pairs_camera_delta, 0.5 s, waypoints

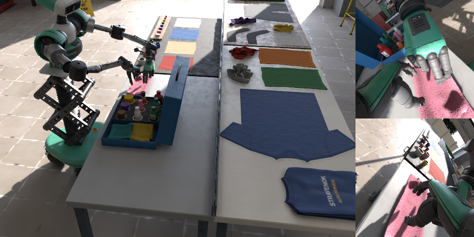R -302 -262 2337, 14 81 57, 22 -59 78, 66, tips 15 6 124, 23 87 125, 6 87 125, -10 40 66, -22 39 59. L -221 -273 2353, -11 82 56, 4 -56 83, 65, tips 15 -7 124, 23 -87 126, 6 -87 125, -10 -40 66, -22 -40 59. Base. Camera 2002, 0 -81 -58

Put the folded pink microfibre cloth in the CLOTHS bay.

R: position x=+4 y=+4 z=+20 rotation rx=-0.3 ry=-3.3 rz=-4.6 grip=+1 thumb thumb_x=+0 thumb_y=-1 thumb_z=+0 index index_x=+0 index_y=+1 index_z=+0 middle middle_x=+0 middle_y=+0 middle_z=+0 ring ring_x=+0 ring_y=+0 ring_z=+0 little little_x=+0 little_y=+0 little_z=-1 | L: position x=+2 y=+20 z=-4 rotation rx=+0.0 ry=+4.1 rz=+3.2 thumb thumb_x=+0 thumb_y=+1 thumb_z=+0 index index_x=+0 index_y=-1 index_z=+0 middle middle_x=+0 middle_y=+0 middle_z=+0 ring ring_x=+0 ring_y=+0 ring_z=-1 little little_x=+0 little_y=+0 little_z=+0 | base forward=+0 left=+0 turn_left=+0.0
